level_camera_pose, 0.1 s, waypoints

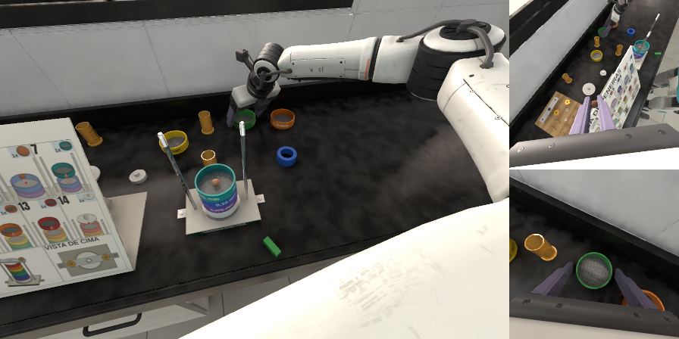R -35 417 569, -27 87 42, 84 0 54, 101. L -526 115 193, 34 85 40, 76 0 -65, 17. Base. Head -22 51. Camera 1343, 0 78 63, 100 0 0
R491604392473587542584500554101 L368529298534585540576500435017 B500500500 E500500

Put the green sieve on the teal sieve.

R491605392473587542584500554097 L368529298534585540576500435012 E505498
